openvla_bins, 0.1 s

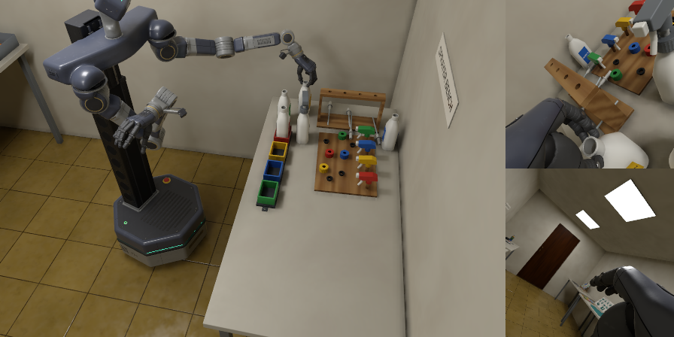R -402 -70 1418, -31 95 -3, -29 -12 -95, 96, tips 15 -12 123, 21 106 124, 4 106 125, -13 107 122, -28 104 102. L 257 -416 2035, 3 71 71, -87 -33 37, 20, tips 15 -28 124, 24 -63 125, 6 -64 125, -10 -41 58, -22 -41 52. Base. Camera 1331, -3 -71 -71

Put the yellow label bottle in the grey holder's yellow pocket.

128 128 128 128 128 128 255 128 128 128 128 128 128 128 128 128 128 128 128 128 128 128 128 123 123 128 128 128 14 128 128 128 128 128 128 128 128 128 128 128 128 128 128 128 128 128 128
